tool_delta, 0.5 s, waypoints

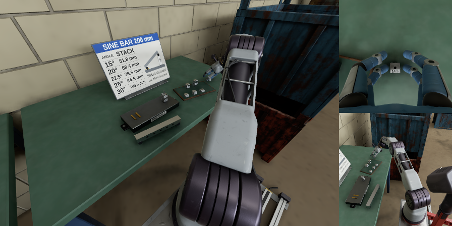R 286 454 914, -36 83 43, 76 0 65, 34, tips 18 -25 147, 18 25 147, -18 25 146, -18 -25 146. Camera 480, 0 67 75, 100 0 0

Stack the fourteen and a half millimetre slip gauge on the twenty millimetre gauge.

R499500501500500500487t500508500i500493500m500494500r500507500
